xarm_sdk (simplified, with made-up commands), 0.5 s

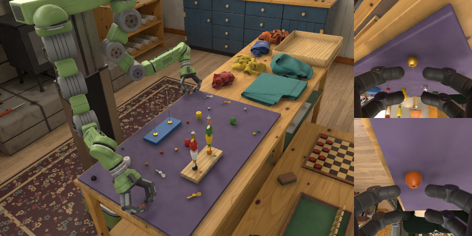R 639 -389 837, 63 0 -78, 0 100 0, 29, tips 18 -22 131, 18 23 131, -18 23 131, -18 -23 131. L 338 356 840, 54 -46 -71, 65 76 0, 22, tips 18 19 131, 18 -19 130, -18 -19 130, -18 19 130. Base. Camera 1180 -847 1679, -52 64 -57, 81 59 -7
right.set_servo_cartesian([639.4, -388.8, 837.3, -179.7, 38.7, -179.7])
right.set_gripper_position(197)
right.move_thumb(18.4, -22.5, 130.5)
right.move_index(18.4, 22.8, 130.6)
right.move_middle(-18.4, 22.8, 130.6)
right.move_ring(-18.4, -22.8, 130.6)
left.set_servo_cartesian([337.9, 356.3, 839.8, -180.0, 45.1, 139.7])
left.set_gripper_position(147)
left.move_thumb(18.4, 19.1, 130.6)
left.move_index(18.4, -18.7, 130.5)
left.move_middle(-18.4, -18.8, 130.5)
left.move_ring(-18.4, 18.8, 130.4)
base.move(0.0, 0.0, 0.0)

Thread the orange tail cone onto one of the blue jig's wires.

right.set_servo_cartesian([639.5, -387.6, 822.8, -179.7, 38.7, -179.7])
right.set_gripper_position(99)
right.move_thumb(18.4, -16.0, 130.5)
right.move_index(18.4, 14.4, 130.6)
right.move_middle(-18.4, 14.4, 130.6)
right.move_ring(-18.4, -14.4, 130.6)
left.set_servo_cartesian([337.0, 355.6, 824.6, -180.1, 45.0, 140.1])
left.set_gripper_position(41)
left.move_thumb(18.4, 11.6, 130.6)
left.move_index(18.4, -10.3, 130.5)
left.move_middle(-18.4, -9.4, 130.4)
left.move_ring(-18.4, 9.4, 130.4)
base.move(0.1, -0.1, 0.0)
